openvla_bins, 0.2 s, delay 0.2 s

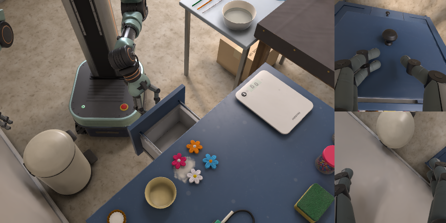R -636 43 1062, 4 50 86, 100 1 -5, 126, tips 0 -75 146, 12 74 147, -12 74 147. L -56 -16 1144, 41 70 58, 65 -67 36, 34, tips 0 26 146, 12 -25 146, -12 -24 146. Camera 1126, -4 -51 -86

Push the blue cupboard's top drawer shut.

128 128 128 128 128 128 255 128 128 128 128 128 128 128 128 128 148 146 117 124 139 127 69 128 128 128 128 128 128 128 127 128
